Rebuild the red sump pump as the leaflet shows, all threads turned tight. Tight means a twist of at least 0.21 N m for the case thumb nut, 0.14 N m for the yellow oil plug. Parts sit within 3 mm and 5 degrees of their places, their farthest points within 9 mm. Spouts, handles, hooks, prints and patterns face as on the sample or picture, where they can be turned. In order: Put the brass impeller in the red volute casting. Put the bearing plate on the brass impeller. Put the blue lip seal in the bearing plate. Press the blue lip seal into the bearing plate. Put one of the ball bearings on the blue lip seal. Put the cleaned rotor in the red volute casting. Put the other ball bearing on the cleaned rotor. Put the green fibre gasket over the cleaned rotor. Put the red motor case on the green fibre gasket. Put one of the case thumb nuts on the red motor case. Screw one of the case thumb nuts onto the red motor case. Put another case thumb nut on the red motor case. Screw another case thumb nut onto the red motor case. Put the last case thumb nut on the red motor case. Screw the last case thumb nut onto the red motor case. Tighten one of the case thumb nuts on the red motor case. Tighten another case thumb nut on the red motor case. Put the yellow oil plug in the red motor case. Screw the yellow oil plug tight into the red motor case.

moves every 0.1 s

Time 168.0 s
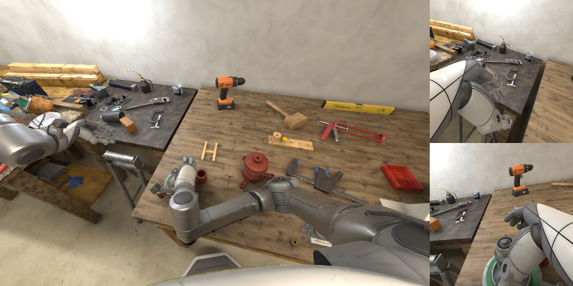C549 R462635329440570539546490588104t507477626i525626627m506626627r488626623e562626302 L406605350554577534553500415034t514474634i526424635m507424636r489457571e347548240

R501475500e492494508
R501483499e494496505
R501491499
hold
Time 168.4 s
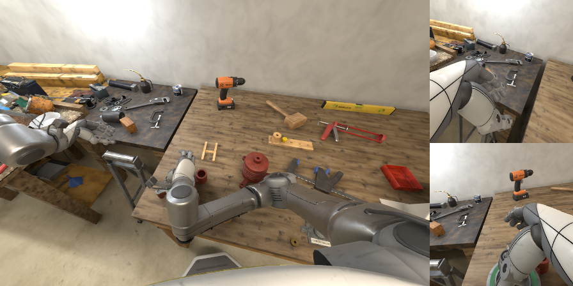C549 R462627329441570539546490588104t507477626i525626627m506626627r488626623e560625305 L406605350554577534553500415034t514474634i526424635m507424636r489457571e347548240

R502499499
hold
hold
B500500499
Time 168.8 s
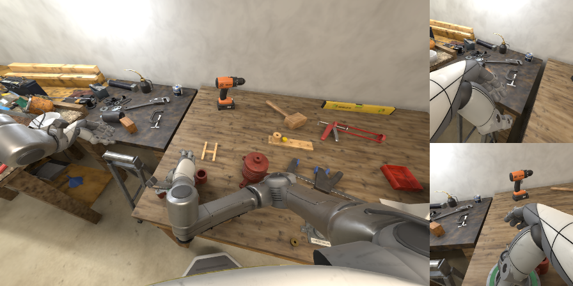C549 R462627329441570539546490588104t507477626i525626627m506626627r488626623e560625305 L406605350554577534553500415034t514474634i526424635m507424636r489457571e347548240

B499500498
B498500496
B497501495
B496501493
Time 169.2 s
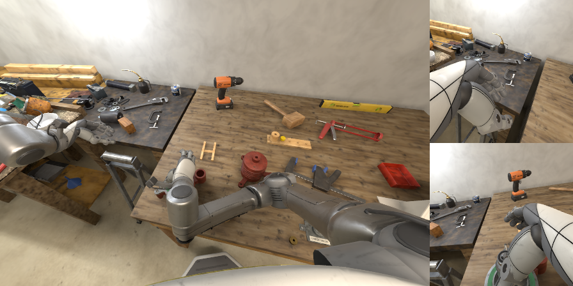C549 R462627329441570539546490588104t507477626i525626627m506626627r488626623e559625305 L406605350554577534553500415034t514474634i526424635m507424636r489457571e347548239

B495501491
B495501490
B495501489
B494501488
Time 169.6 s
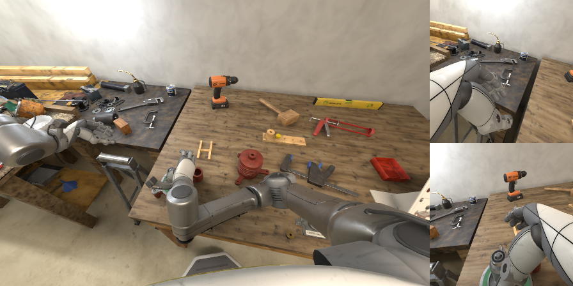C549 R462627329441570539546490588104t507477626i525626627m506626627r488626623e560625305 L406605350554577534553500415034t514474634i526424635m507424636r489457571e347548240

B493501487
B493501486
R501499498 B492501485
B492502484
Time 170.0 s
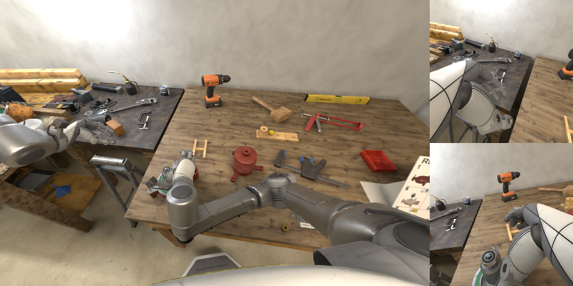C549 R462627329441570539546490588104t507477626i525626627m506626627r488626623e559625305 L406605350554577534553500415034t514474634i526424635m507424636r489457571e347548239

B492502483
B491502483
B491501483
B491501482
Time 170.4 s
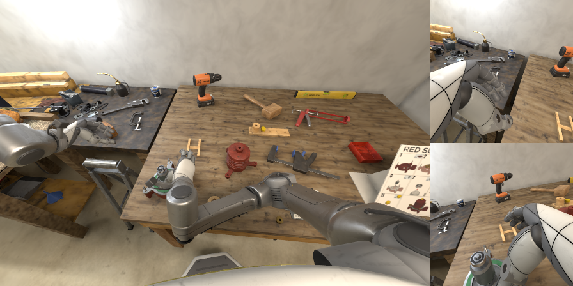C549 R462627329441570539546490588104t507477626i525626627m506626627r488626623e559625305 L406606350554577534553500415034t514474634i526424635m507424636r489457571e347548239

B491502482
B491502483
B492502483
B492502484
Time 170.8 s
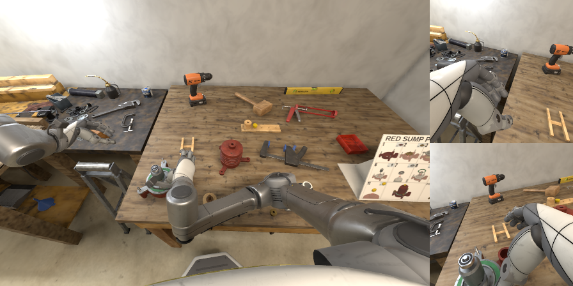C549 R462627329441570539546490588104t507477626i525626627m506626627r488626623e559625305 L406605350554577534553500415034t514474634i526424635m507424636r489457571e347548239

B492501484
B492501485
B492501486
B493501487
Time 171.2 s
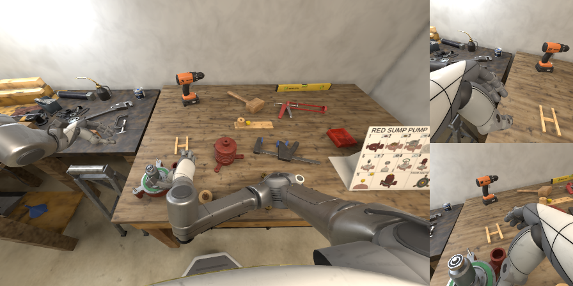C549 R462627329441570539546490588104t507477626i525626627m506626627r488626623e559625305 L406605350554577534553500415034t514474634i526424635m507424636r489457571e347548239

B494501488
B495502489
B495501490
B496501491
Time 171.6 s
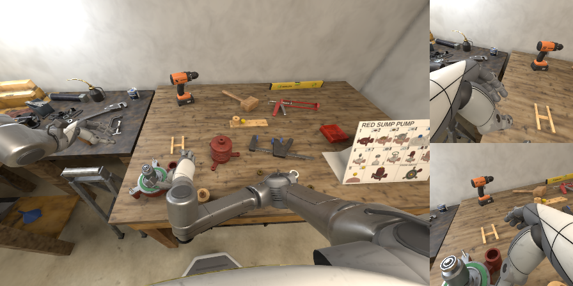C549 R462627329441570539546490588104t507477626i525626627m506626627r488626623e560625305 L406606350554577534553500415034t514474634i526424635m507424636r489457571e347548240

B496501493
B497500495
B498500496
hold
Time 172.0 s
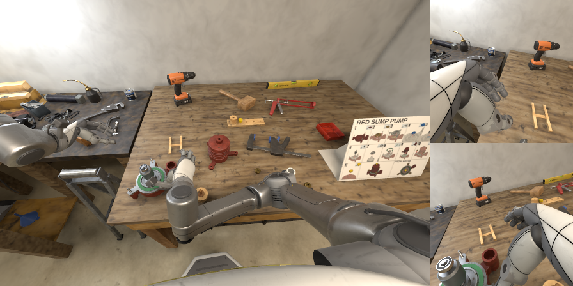C549 R462627329441570539546490588104t507477626i525626627m506626627r488626623e560625305 L406605350554577534553500415034t514474634i526424635m507424636r489457571e347548240

hold
hold
hold
hold
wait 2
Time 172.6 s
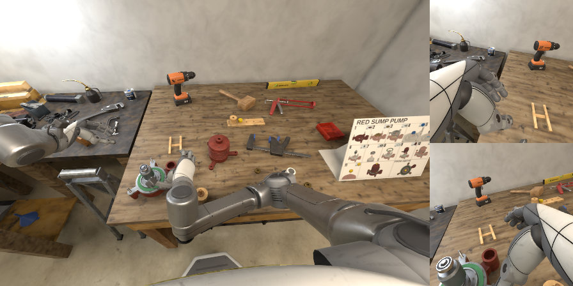C549 R462627329441570539546490588104t507477626i525626627m506626627r488626623e560625305 L406606350554577534553500415034t514474634i526424635m507424636r489457571e347548240

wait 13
Lt500501500i500498500
Lt498511501i501485500m500493500r500500503
Lt495533499i501461494m501472498r499496519
Lt493551490i500448485m500453490r497465546
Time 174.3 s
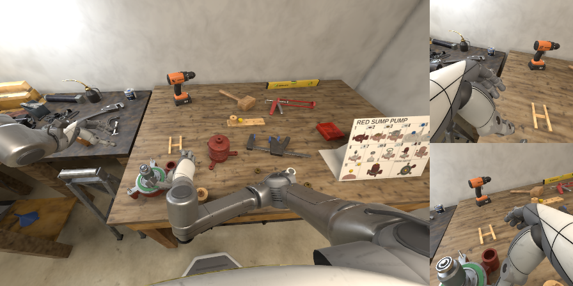C549 R462627329441570539546490588104t507477626i525626627m506626627r488626623e560625305 L406605350554577534553500415074t511494635i527399634m507408635r489456583e347548240

Lt493553480i498449477m500444478r497419542
Lt496536481m499462481r499407517
Li499485489r502433492
Lt499513489m500492494r503472488
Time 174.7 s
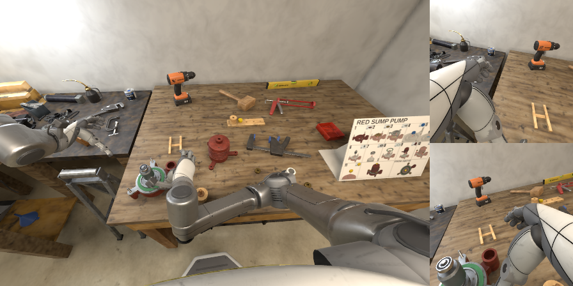C549 R462627329441570539546490588104t507477626i525626627m506626627r488626623e560625305 L406605350554577534553500415104t506537618i525358612m506361615r488362612e347548240

Lt500504495r502491494
hold
R504499500 L505500500t500499500i500503503m500503503r500501502
R512497503 L514502502499500502500t500496503i500507506m500507507r500506506
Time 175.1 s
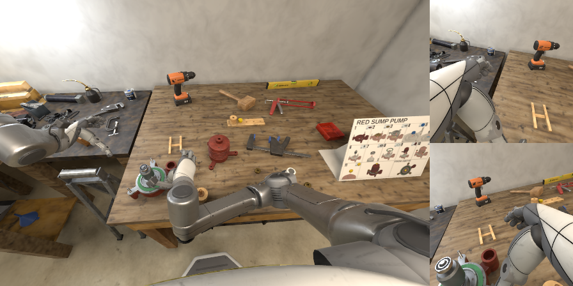C549 R463627330441570539546490588104t507477626i525626627m506626627r488626623e560625305 L408606350554577534553500415104t506539615i525359613m507359614r489358610e347548240

R522495507 L525504506497500504500t501492506i500510509m500510510r500510509
R534493512e533493506 L538507510496500506500t501491509i500511510m500511510r500511510
R542491516e542489507 L548509513496500508500t501488509i500511509m500512509r500511510
R547490518e548487504 L553510514495499509500t501494505i500506505m500506504r500507506
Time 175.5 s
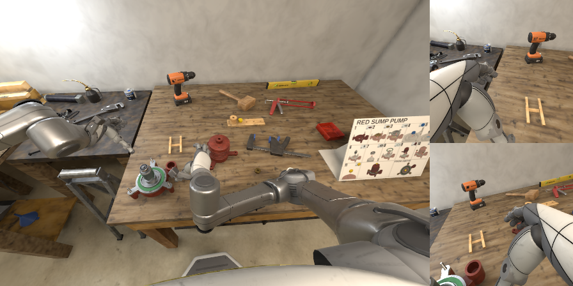C549 R478624335440570539546490588104t507477626i525626627m506626627r488626623e574622306 L424610355546584529553500415104t507527625i525372625m507373626r489371622e350560255

R548490517e551485501 L553510514495499508500t500497502i500505504m500505504r500505503
R547490516e551482499 L553511513495500508500i500504503r500503502
R546490516e552479497 L553511513495500509500t500499500i500503502
R547490517e553476493 L552511513495500509500
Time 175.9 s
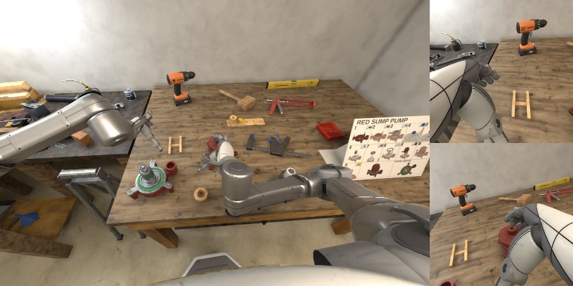C549 R498620343440570539546490588104t507477626i525626627m506626627r488626623e597614305 L446616361535591523554500416104t507525626i525376628m507376629r489375625e364573281

R548490517e553473490 L552511514495500509500t500498500m500501500
R548489517e553469487 L553511514494499508500t500497500i500501500
R547489517e551466484 L553511514494499508500t499494503i500505502m500503500
R546490516e548463481 L552511513495500508500t500499500i501500500m500500499
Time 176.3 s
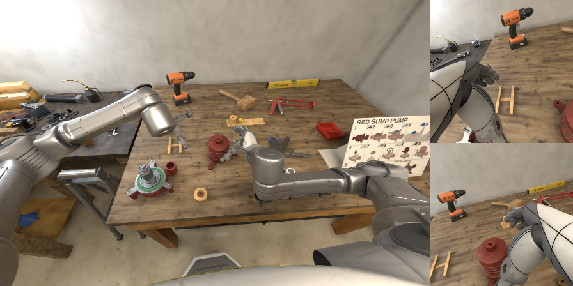C549 R519616350440570539546490588104t507477626i525626627m506626627r488626623e619601298 L468621367523596515555499416104t507521628i525379629m507377629r489375625e386578303

R546490516e546460479 L552512513495500508500t500499500i500499500m500499500e558492541
R546490517e542458477 L551512513495500508500e559476540
R546489517e538456475 L551511513495500508500e562473535
R547489517e533455474 L550510514495500508500e566478528
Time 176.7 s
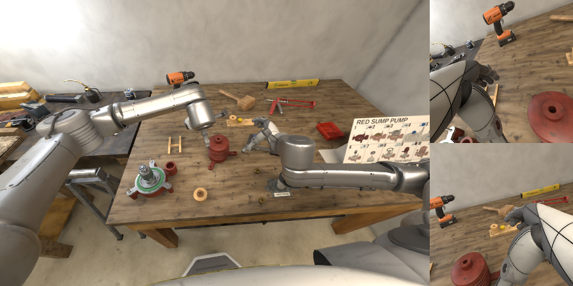C549 R539612358440570539546490588104t507477626i525626627m506626627r488626623e638583288 L491627372511599506555499416104t508521627i525377628m507376629r489375625e412571319

R546489517e528455474 L547510513496500508500e565488519
R544489516e523457475 L541509511497500506500
R541490515e517461478 L533507508497500505500
R536491513 L523505505498500503500e538494504
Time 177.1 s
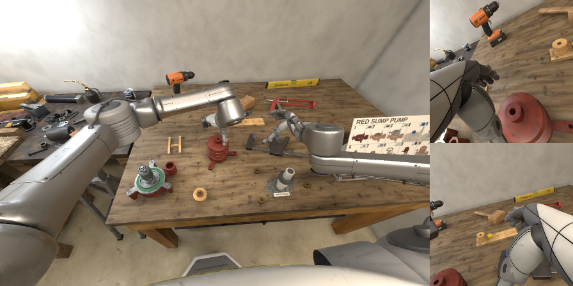C549 R558608365440570539546490588104t507477626i525626627m506626627r488626623e648563276 L507632377501600500555500416104t508521627i525377628m507376629r489375625e437568325

R529492511 L514503503499500501500e525489503
R520495507
R512496504 L500499500500500500500
hold
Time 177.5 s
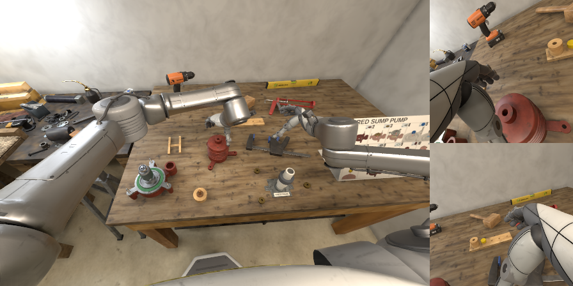C549 R567606369440570539546490588104t507477626i525626627m506626627r488626623e651555271 L510632378500600500555500417104t508521627i525377628m507376629r489375625e443565325

R501498499
L499499498
hold
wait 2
R497499499 L498499499
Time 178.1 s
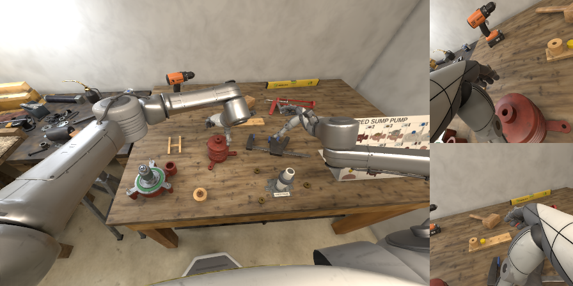C549 R567606369440570539546490588104t507477626i525626627m506626627r488626623e651554271 L510632378500600500555500417104t508521627i525377628m507376629r489375625e443565325

R496499499 L497499499
hold
hold
hold
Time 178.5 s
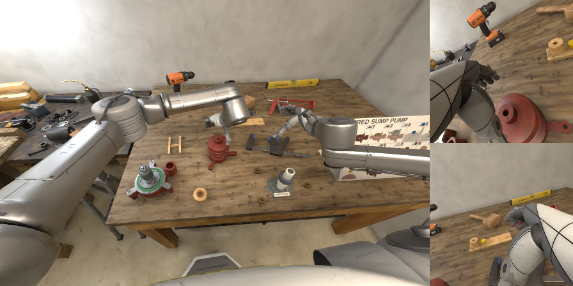C549 R566606369440570539546490588104t507477626i525626627m506626627r488626623e651555272 L509632378500600500555500417104t508521627i525377628m507376629r489375625e443565325

L499507498
L499516498
L499523498
L499527498
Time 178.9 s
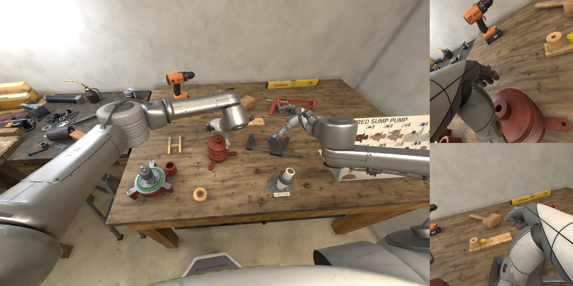C549 R566606369440570539546490588104t507477626i525626627m506626627r488626623e651555272 L509639378500600500555500417104t508521627i525377628m507376629r489375625e444568325

L499526498
L500523498
L499517499
L499511499
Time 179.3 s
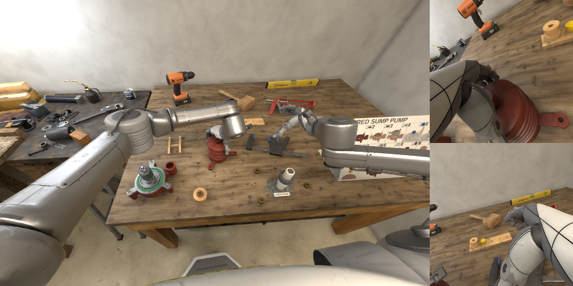C549 R566606369440570539546490588104t507477626i525626627m506626627r488626623e651555272 L509650378500600500555500417104t508521627i525377628m507376629r489375625e446574323

L499505498
L499501498
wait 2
Lt500498500i500502501m500503501r500503502
Lt501495503i500505504m500506504r500506504
